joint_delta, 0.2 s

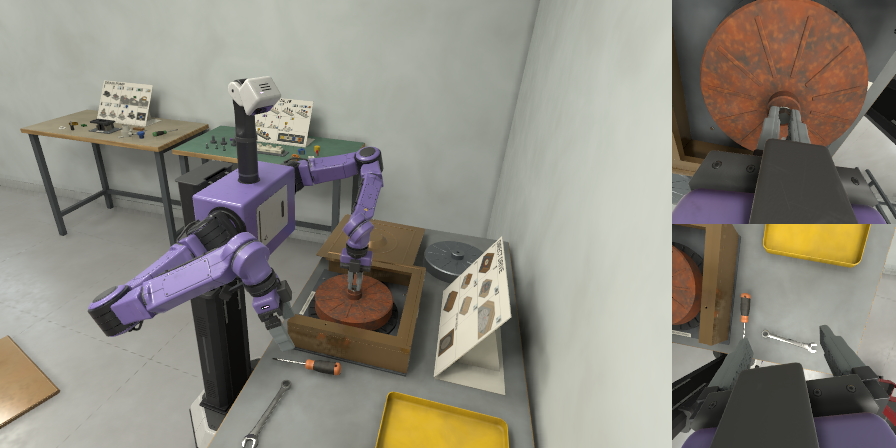R joints 126 107 83 128 -41 -118 39, 377 -407 277, 34 15 -93, 42 -91 0, 94. L joints 106 24 70 112 -55 -86 28, 404 24 113, 0 0 -100, -99 -16 0, 16. Torso joints 741. Base. Camera 716 -1067 941, -29 83 -47, 94 35 3

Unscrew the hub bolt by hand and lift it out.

R500500500499500500499500 L563474442499525568843484 B500500500
